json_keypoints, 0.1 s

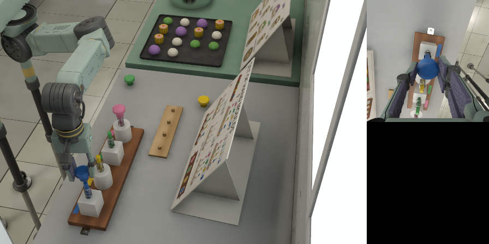R 606 -468 182, 0 0 -100, -99 -17 0, 37. Base. Camera 1043 -1157 1081, -17 70 -69, 98 21 -2
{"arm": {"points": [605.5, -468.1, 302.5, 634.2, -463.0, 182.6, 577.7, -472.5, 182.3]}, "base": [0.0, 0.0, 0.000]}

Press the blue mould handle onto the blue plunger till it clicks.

{"arm": {"points": [605.6, -468.3, 300.0, 630.0, -464.5, 180.1, 582.2, -472.6, 180.0]}}
